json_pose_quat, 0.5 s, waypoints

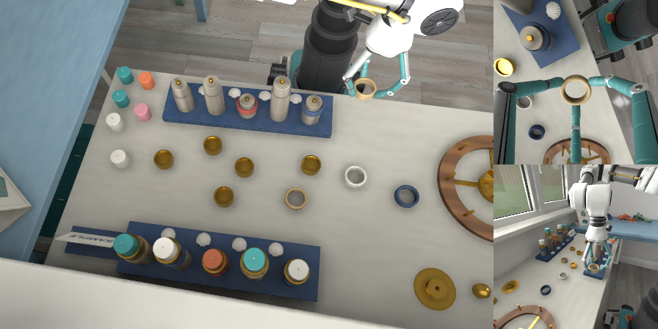R 325 48 121, 0 0 -100, -57 82 0, 45, tips 0 -28 199, 25 15 199, -26 16 199. Base. Camera 812 -128 779, -38 -8 -92, -14 99 -3
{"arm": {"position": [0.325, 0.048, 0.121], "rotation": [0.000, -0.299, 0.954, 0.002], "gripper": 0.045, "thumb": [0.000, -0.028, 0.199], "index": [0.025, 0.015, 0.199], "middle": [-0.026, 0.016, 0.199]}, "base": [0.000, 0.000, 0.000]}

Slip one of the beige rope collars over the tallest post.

{"arm": {"position": [0.353, -0.119, 0.192], "rotation": [-0.002, -0.271, 0.963, 0.001], "gripper": 0.031, "thumb": [0.000, -0.017, 0.197], "index": [0.011, 0.006, 0.195], "middle": [-0.011, 0.006, 0.195]}}
